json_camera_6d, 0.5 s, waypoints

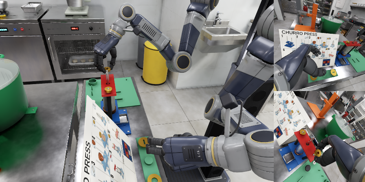R -130 -96 748, -6 81 59, -76 35 -56, 22, tips 14 24 124, 23 61 125, 7 61 125, -10 43 56, -22 42 50. L 76 135 487, -23 11 97, 96 -13 24, 59, tips 15 -9 124, 23 -84 125, 6 -84 125, -10 -41 66, -21 -39 60. Base. Camera 643, 4 -81 -59
{"right": {"position": [-0.130, -0.096, 0.748], "rotation": [0.652, 0.478, -0.588, -0.755, 0.345, -0.557], "gripper": 0.022, "thumb": [0.014, 0.024, 0.124], "index": [0.023, 0.061, 0.125], "middle": [0.007, 0.061, 0.125], "ring": [-0.010, 0.043, 0.056], "little": [-0.022, 0.042, 0.050]}, "left": {"position": [0.076, 0.135, 0.487], "rotation": [-0.154, -0.985, 0.079, 0.962, -0.131, 0.241], "gripper": 0.059, "thumb": [0.015, -0.009, 0.124], "index": [0.023, -0.084, 0.125], "middle": [0.006, -0.084, 0.125], "ring": [-0.010, -0.041, 0.066], "little": [-0.021, -0.039, 0.060]}, "base": [0.000, 0.000, 0.000]}

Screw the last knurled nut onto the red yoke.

{"right": {"position": [-0.130, -0.094, 0.751], "rotation": [0.652, 0.478, -0.588, -0.756, 0.349, -0.554], "gripper": 0.007, "thumb": [0.015, 0.037, 0.121], "index": [0.022, 0.055, 0.123], "middle": [0.006, 0.055, 0.122], "ring": [-0.010, 0.043, 0.056], "little": [-0.021, 0.042, 0.050]}, "left": {"position": [0.076, 0.135, 0.487], "rotation": [-0.154, -0.985, 0.080, 0.962, -0.131, 0.241], "gripper": 0.059, "thumb": [0.015, -0.008, 0.124], "index": [0.023, -0.084, 0.125], "middle": [0.006, -0.084, 0.125], "ring": [-0.010, -0.041, 0.065], "little": [-0.021, -0.039, 0.060]}, "base": [0.000, 0.000, 0.000]}
